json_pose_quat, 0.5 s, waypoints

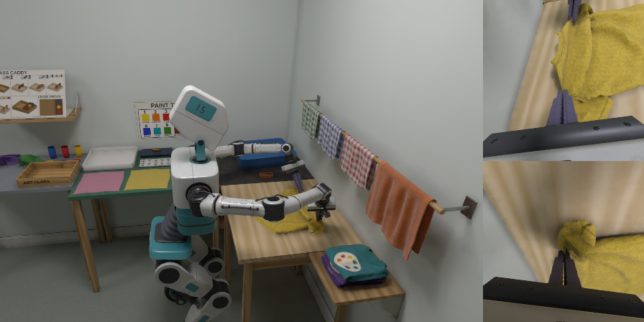R 650 -133 39, 22 43 -88, -96 24 -13, 4. L 650 134 41, 24 -49 -84, -96 -24 -13, 2. Base. Camera -12 -1416 1024, 17 88 -44, 98 -18 2
{"right": {"position": [0.650, -0.133, 0.039], "rotation": [0.228, -0.609, 0.753, 0.099], "gripper": 0.004}, "left": {"position": [0.650, 0.134, 0.041], "rotation": [0.119, 0.744, -0.605, 0.257], "gripper": 0.002}, "base": [0.000, 0.000, 0.000]}

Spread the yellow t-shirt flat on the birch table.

{"right": {"position": [0.656, -0.134, 0.043], "rotation": [0.229, -0.607, 0.755, 0.097], "gripper": 0.040}, "left": {"position": [0.651, 0.135, 0.041], "rotation": [0.116, 0.745, -0.604, 0.258], "gripper": 0.000}}
